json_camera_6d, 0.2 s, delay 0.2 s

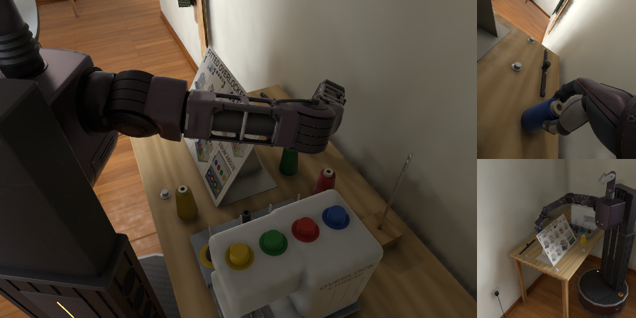R 221 -109 1039, 3 70 72, -2 -72 70, 36, tips 13 14 104, 20 63 105, 5 61 105, -8 34 51, -18 33 46. Base. Camera 769, -2 -70 -72
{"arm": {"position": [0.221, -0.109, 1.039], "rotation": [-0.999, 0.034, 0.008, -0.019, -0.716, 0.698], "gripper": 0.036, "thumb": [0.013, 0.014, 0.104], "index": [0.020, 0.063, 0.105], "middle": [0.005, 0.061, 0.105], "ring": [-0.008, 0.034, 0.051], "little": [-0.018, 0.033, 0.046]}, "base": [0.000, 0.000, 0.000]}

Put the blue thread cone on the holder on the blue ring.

{"arm": {"position": [0.215, -0.133, 0.991], "rotation": [-0.992, -0.070, 0.108, 0.125, -0.713, 0.690], "gripper": 0.020, "thumb": [0.014, 0.031, 0.101], "index": [0.019, 0.054, 0.104], "middle": [0.005, 0.053, 0.102], "ring": [-0.008, 0.035, 0.048], "little": [-0.018, 0.034, 0.044]}, "base": [0.000, 0.000, 0.000]}
